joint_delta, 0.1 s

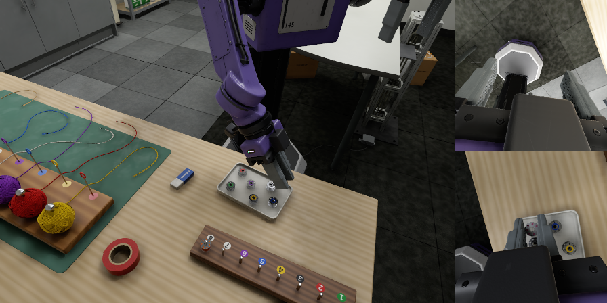R joints 136 30 1 89 29 -31 -72, 627 -331 53, 47 35 -81, 60 -80 0, 19. L joints 139 -15 40 45 23 -116 77, 534 -45 304, 0 0 -100, 0 -100 0, 94. Torso joints 651. Camera 938 -593 499, -67 28 -69, 35 94 4

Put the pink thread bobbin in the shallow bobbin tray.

R497502503499499500497495
